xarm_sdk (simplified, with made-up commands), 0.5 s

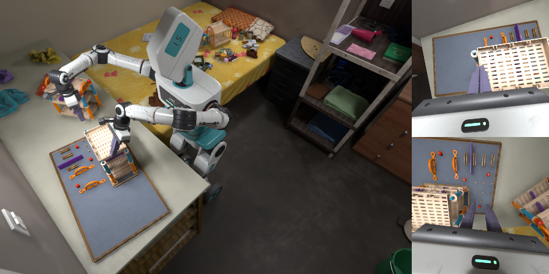R 500 -341 262, 0 0 -100, -23 -97 0, 27. L 504 -32 252, 46 -7 -88, -15 -99 0, 1. Base. Camera 650 701 1218, -44 -41 -80, -70 71 3
right.set_servo_cartesian([500.3, -340.6, 262.2, 179.9, -0.3, -13.3])
right.set_gripper_position(181)
left.set_servo_cartesian([503.6, -32.0, 252.5, -179.9, -27.8, -8.9])
left.set_gripper_position(9)
base.move(0.0, 0.0, 0.0)

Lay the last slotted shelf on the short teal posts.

left.set_servo_cartesian([503.6, -32.0, 250.1, -180.1, -28.0, -9.0])
left.set_gripper_position(182)
base.move(-0.1, 0.0, 0.0)
